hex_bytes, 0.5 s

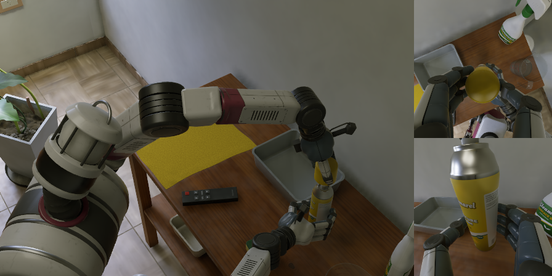R 270 1224 871, 68 26 68, 71 0 -71, 50, tips 0 -36 145, 23 30 147, 0 32 147, -23 31 147. L 266 1048 875, 32 95 3, 7 1 -100, 49, tips 0 33 144, 23 -25 146, 0 -33 147, -23 -26 146. Camera 1369, -2 73 69, 100 3 0

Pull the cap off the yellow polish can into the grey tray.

70D80F8398417E9810B8680080080080080080080080080080080080088E64488580C8027E6BB0800800800800800800800800800800800800
